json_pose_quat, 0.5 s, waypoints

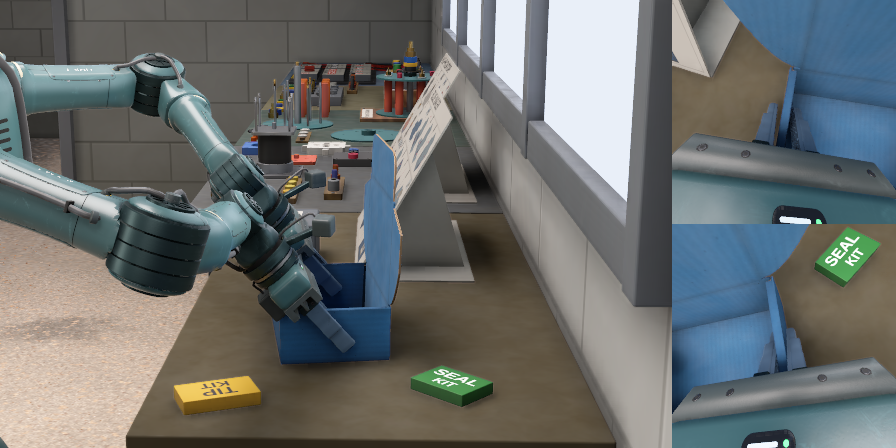R 539 -125 831, 65 -7 -76, -9 -100 1, 9. L 568 86 844, 65 7 -76, -9 -98 -17, 20. Base. Camera 253 -1442 1305, 20 95 -23, 98 -21 0
{"right": {"position": [0.539, -0.125, 0.831], "rotation": [0.022, 0.937, -0.038, 0.347], "gripper": 0.009}, "left": {"position": [0.568, 0.086, 0.844], "rotation": [0.063, -0.935, 0.073, -0.343], "gripper": 0.020}, "base": [0.000, 0.000, 0.000]}

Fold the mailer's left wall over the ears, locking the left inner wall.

{"right": {"position": [0.536, -0.130, 0.806], "rotation": [0.028, 0.942, -0.034, 0.333], "gripper": 0.007}, "left": {"position": [0.572, 0.094, 0.823], "rotation": [0.073, -0.933, 0.072, -0.344], "gripper": 0.024}}
